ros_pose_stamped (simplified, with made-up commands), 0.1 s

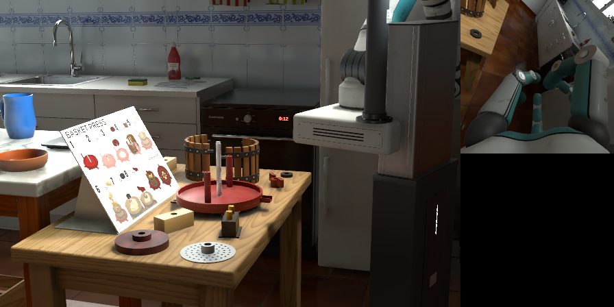R 199 -373 242, 96 5 -29, 0 -98 -18, 54, tips 0 -4 143, 26 -8 108, 30 41 146, -30 41 146, -25 -9 108. Base. Camera -782 1650 578, 61 -76 -23, -78 -62 -2
pose: {position: {x: 0.1989, y: -0.3726, z: 0.2424}, orientation: {x: -0.802, y: 0.054, z: -0.591, w: 0.070}}
gripper: {position: 0.0538}
thumb: {thumb_x: 0.0000, thumb_y: -0.0035, thumb_z: 0.1431}
index: {index_x: 0.0257, index_y: -0.0082, index_z: 0.1084}
middle: {middle_x: 0.0297, middle_y: 0.0411, middle_z: 0.1461}
ring: {ring_x: -0.0296, ring_y: 0.0409, ring_z: 0.1464}
little: {little_x: -0.0255, little_y: -0.0086, little_z: 0.1084}
base: {forward: 0.0000, left: 0.0000, turn_left: 0.000}

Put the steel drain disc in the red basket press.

pose: {position: {x: 0.1990, y: -0.3728, z: 0.2254}, orientation: {x: -0.802, y: 0.054, z: -0.591, w: 0.069}}
gripper: {position: 0.0539}
thumb: {thumb_x: 0.0000, thumb_y: -0.0036, thumb_z: 0.1431}
index: {index_x: 0.0258, index_y: -0.0082, index_z: 0.1083}
middle: {middle_x: 0.0297, middle_y: 0.0413, middle_z: 0.1463}
ring: {ring_x: -0.0297, ring_y: 0.0412, ring_z: 0.1464}
little: {little_x: -0.0256, little_y: -0.0087, little_z: 0.1083}
